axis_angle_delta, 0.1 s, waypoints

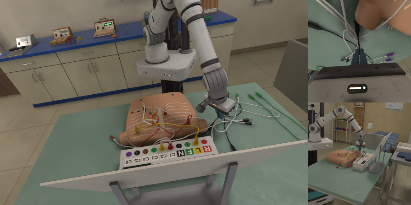R 408 453 835, -26 14 -95, -49 -87 1, 3. Base. Camera 992 486 1374, -67 -41 -62, -42 90 -14

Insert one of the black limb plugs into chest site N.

position: -0.6 0.5 0.4; rotation: -0.41 0.85 -0.32 0.2; gripper: 0.0
base: -0.1 0.0 0.1
